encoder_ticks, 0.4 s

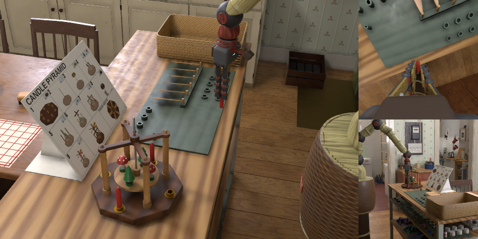R joints 26 8 36 97 -1 38 -6, 492 -229 146, 0 -1 -100, -34 -94 1, 11. Torso joints 310. Base. Camera 365 1044 907, 18 -80 -57, -97 -23 2
2347,2141,2463,3148,2040,2481,1985,11,310,0,0,2048

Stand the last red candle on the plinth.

2216,2058,2485,3245,2047,2455,2125,0,310,0,0,2048
